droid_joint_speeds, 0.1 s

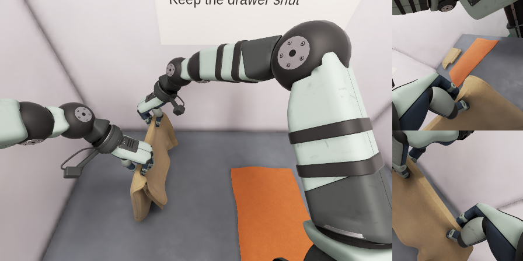R joints 130 8 26 81 -11 -36 -57, 562 -14 1084, 0 1 -100, 28 96 0, 2, tips 13 26 104, 18 41 105, 4 40 106, -11 40 103. L joints 143 16 27 111 -12 -40 -85, 404 33 1083, 1 0 -100, 29 96 0, 2, tips 12 -22 104, 17 -37 104, 4 -38 105, -11 -39 103. Torso joints 793. Base. Head -17 49. Camera 130 -23 1524, 63 -19 -75, -29 -96 0

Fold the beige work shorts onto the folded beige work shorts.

[0.13, 0.02, 0.04, -0.07, 0.01, -0.18, 0.09, 1.00, 0.000, 0.000, 0.000, 0.000, 0.000, 0.000, 0.000, 0.000, 0.000, 0.000, 0.000, 0.000, 0.18, 0.03, 0.07, -0.05, 0.02, -0.21, 0.15, 1.00, 0.000, 0.000, 0.000, 0.000, 0.000, 0.000, 0.000, 0.000, 0.000, 0.000, 0.000, 0.000, 0.000, 0.000, 0.000, 0.00, 0.00, 0.00]
